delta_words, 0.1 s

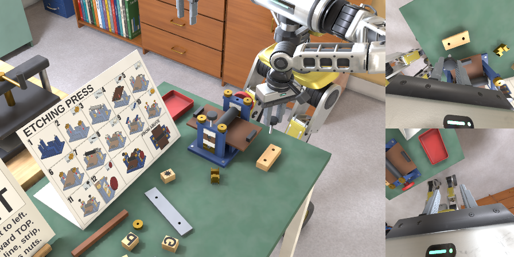R -17 639 1202, 1 100 0, -65 1 76, 48. L 228 792 894, 0 100 0, -93 0 -38, 28. Base. Camera 1761, 0 68 73, 100 0 0

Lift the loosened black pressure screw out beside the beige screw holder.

R right 0 L right 9 down 20 near 10 cw 27 close 28 B500500500
